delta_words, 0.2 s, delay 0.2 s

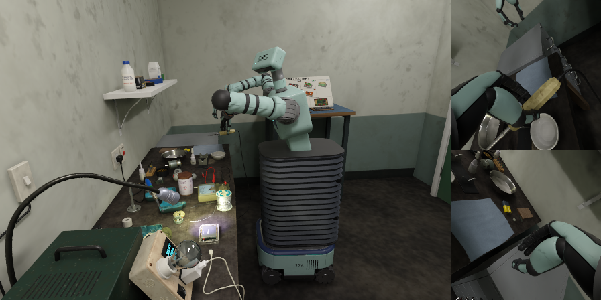R -61 372 1819, 0 100 0, -94 0 -34, 17, tips 13 25 105, 17 54 106, 3 55 105. L -13 398 1519, 1 100 0, 54 0 -84, 16, tips 13 -23 104, 16 -52 105, 3 -52 105. Base. Camera 1303, -2 32 95, 100 5 0

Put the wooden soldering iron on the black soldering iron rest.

R right 0 open 1t500501500i500499499m500499500 L left 36 down 5 near 7 ccw 17 close 15t502474490i501517493m501508497
